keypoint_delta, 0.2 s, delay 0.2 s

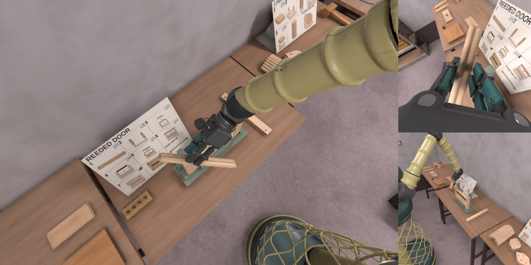R -33 592 170, -59 68 -42, -10 46 88, 31. Base. Camera 952, -3 92 39, 100 3 0

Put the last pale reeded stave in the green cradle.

R534518507458463526475448461 B500500500
